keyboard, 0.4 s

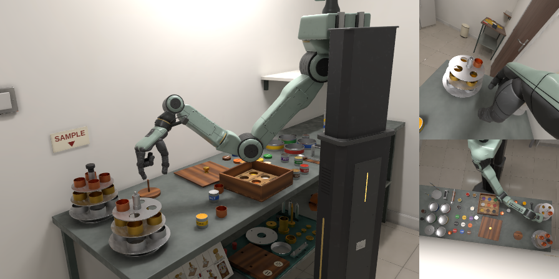R -220 465 1178, 8 99 -14, -83 -1 -56, 39, tips 20 16 149, 20 95 150, 8 52 89, -13 48 80. Camera 657, -1 28 96, 100 4 0

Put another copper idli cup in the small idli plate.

> d46 f4 w89 i1 e7 j1
